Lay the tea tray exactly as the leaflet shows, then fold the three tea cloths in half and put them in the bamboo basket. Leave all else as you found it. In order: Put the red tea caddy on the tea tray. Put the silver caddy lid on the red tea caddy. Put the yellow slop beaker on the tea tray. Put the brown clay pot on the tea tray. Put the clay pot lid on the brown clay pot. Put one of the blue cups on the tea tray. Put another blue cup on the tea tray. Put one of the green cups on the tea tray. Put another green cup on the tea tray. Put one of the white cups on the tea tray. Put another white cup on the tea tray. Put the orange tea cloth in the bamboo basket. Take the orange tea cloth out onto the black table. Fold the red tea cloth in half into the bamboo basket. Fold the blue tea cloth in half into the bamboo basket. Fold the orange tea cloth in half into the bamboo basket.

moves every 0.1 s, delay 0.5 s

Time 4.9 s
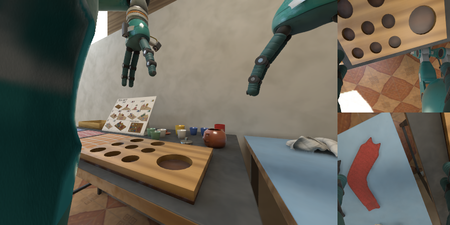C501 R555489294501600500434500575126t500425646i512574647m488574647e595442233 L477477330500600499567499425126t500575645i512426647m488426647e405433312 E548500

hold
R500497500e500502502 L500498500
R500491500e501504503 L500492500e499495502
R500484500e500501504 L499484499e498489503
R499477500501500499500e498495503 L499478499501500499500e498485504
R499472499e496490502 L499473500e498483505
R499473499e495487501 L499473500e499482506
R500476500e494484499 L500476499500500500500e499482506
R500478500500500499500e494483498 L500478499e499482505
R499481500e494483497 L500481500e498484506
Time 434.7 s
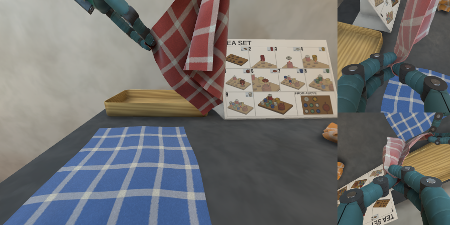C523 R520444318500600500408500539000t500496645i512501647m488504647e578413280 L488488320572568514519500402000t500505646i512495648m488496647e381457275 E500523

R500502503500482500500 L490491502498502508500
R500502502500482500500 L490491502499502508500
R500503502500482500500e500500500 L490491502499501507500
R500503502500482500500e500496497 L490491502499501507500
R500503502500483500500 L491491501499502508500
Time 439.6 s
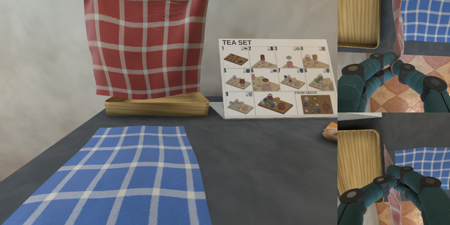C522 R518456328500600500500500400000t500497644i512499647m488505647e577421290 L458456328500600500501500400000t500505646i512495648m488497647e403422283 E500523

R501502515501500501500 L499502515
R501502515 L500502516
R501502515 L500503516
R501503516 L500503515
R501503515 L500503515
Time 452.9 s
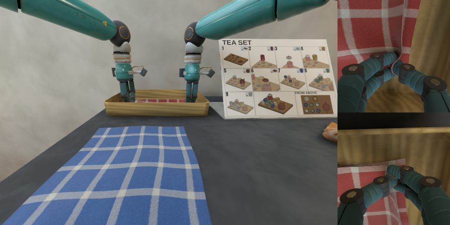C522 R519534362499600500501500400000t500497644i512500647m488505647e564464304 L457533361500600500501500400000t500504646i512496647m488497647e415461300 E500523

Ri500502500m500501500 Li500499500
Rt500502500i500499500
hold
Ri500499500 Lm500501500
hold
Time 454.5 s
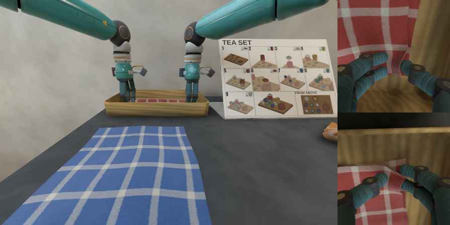C522 R519533362499600500501500400016t500483646i512516647m488516647e564464304 L457533361500600500501500400016t500517646i512484647m488484647e415460300 E500523

R500481499 L499481499
R499478498 L500478498
R499478496 L500478497500501500500
R499479495 L500479496
R498480496 L500480496
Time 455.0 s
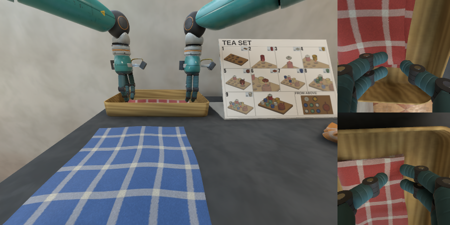C522 R519526362500600500500500400016t500483646i512516647m488516647e564459304 L457526361500600500501500400016t500517646i512484647m488484647e415457300 E500523

R498482496 L500482496e498487497
R498484496 L500484497
R499485496 L500486497
R499488496 L500487497
R499489497 L500488498
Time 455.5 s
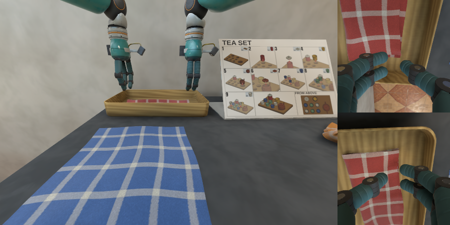C522 R518514360500600500500500400016t500483646i512516647m488516647e566453303 L457514359500600500500500400016t500517646i512484647m488484647e413451298 E500523

R499490498 L500491498
R499492498 L500493498
R499494499 L500494499
R500497499 L500496500
R500499500
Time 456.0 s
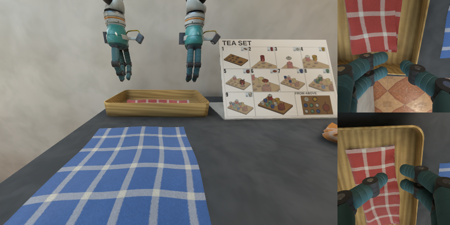C523 R520510356500600500500500400016t500483646i512516647m488516647e569453300 L459510356500600500500500400016t500517646i512484647m488484647e414450296 E500523

R500500500
hold
Rt500496500i500504500m500504500 L500500499t500504500i500496500m500496500
R500501496t500487500i500512500m500512500e503496499 L500501495t500512500i500488500m500487500
R499502491t500479500i500520500m500520500 L500502491t500520500i500480500m500479500
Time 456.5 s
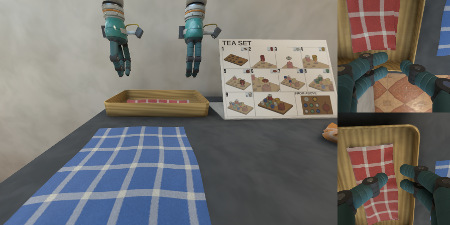C523 R520507356500600500500500400016t500483646i512516647m488516647e569451300 L459507356500600500500500400016t500517646i512484647m488484647e414448295 E500523

R497502487t500481500i500519500m500520500 L500503487t500519500i500480500m500480500
R496503483 L500503483
R495504478m500507500 L500504479i500493500
R494505474i500503500 L500505475
R494506471500499500500 L499506470
R493507468e512495496 L499507467500499499500
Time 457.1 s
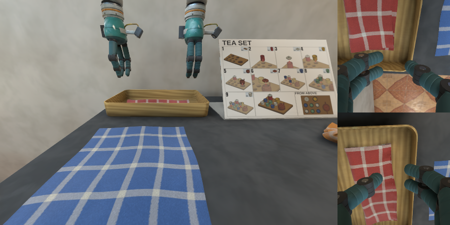C523 R519508353500600500500500400044t500469646i512529647m488529647e571450299 L459508353500600500500500400043t500531646i512471647m488470647e411448294 E500523

R492508465 L500507465e481497488
R492507464 L500508464e483495488
R492507464 L500508463
R493509465 L500509463
R493508465 L500508465
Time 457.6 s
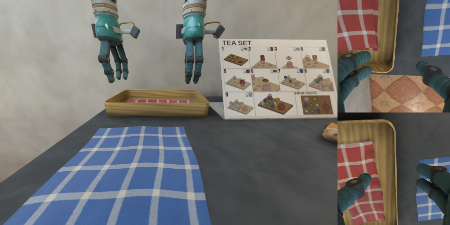C523 R516510339500600501500501400061t500460646i512539647m488539647e578449298 L459510339500600500500500400062t500540646i512461647m488461647e401447289 E500523

R493510465 L499510465
R493511465499500500500 L499511465500500500500
R494512465e496501501 L500512465
R495513466499500500500e496500501 L500513467500500500500
R495514467498500500500 L500514467500500500500
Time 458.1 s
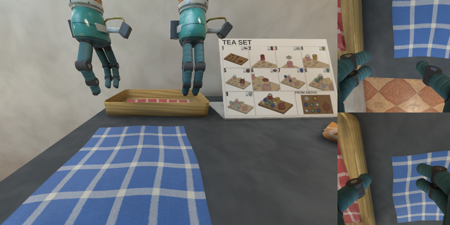C522 R509511321500600501501501400062t500460646i512539647m488539647e580445299 L457511320501600500501500400062t500540646i512461647m488461647e390442284 E500523

R495514469 L499514469e495502496
R495513472 L500513472501500500500e496501497
R496514478 L500514478e500505500
R497517483499500500500 L500517483e499509502
R499518489 L500518490e500509503
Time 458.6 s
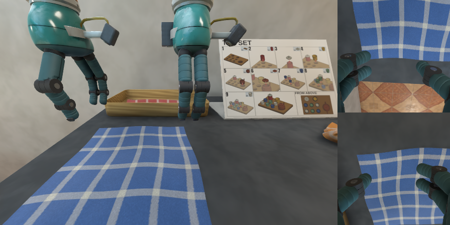C522 R506517302500600500501500400062t500460646i512539647m488539647e579446299 L456518301501600501501501400062t500540646i512461647m488461647e385444280 E500523

R500518495 L500517495
R500515498 L500515498
R500513500 L500513500
R500510501 L500510501
R500507500 L500507501
